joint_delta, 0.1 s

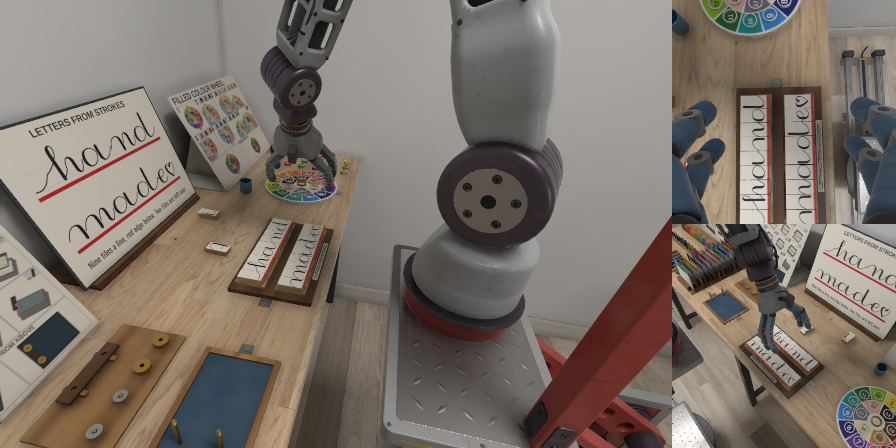R joints 24 16 141 -72 27 -138, 568 -261 197, 2 -49 -87, -100 -2 -1, 109, tips 18 -63 147, 18 63 147, -18 63 147, -18 -63 147. Torso joints 472. Base. Camera 399 419 521, 10 -84 -54, -98 -18 9

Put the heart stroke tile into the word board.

done
